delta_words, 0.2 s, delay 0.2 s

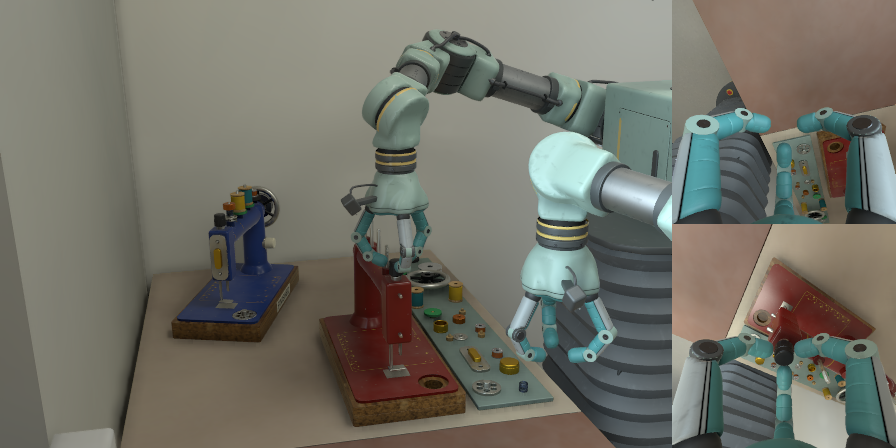R 78 384 1053, -1 100 0, -19 0 98, 27, tips 0 -22 132, 19 11 133, -19 11 132. L 260 433 844, 0 100 0, -91 0 -40, 33, tips 0 24 133, 21 -12 132, -21 -12 132. Base. Camera 600, -1 29 96, 100 3 0

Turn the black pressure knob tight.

R left 1 down 1 ccw 59 close 1t500500500i500500500m501499500 L right 0 tipaway 0 open 1t500500500i500500500m500500500 B500500500
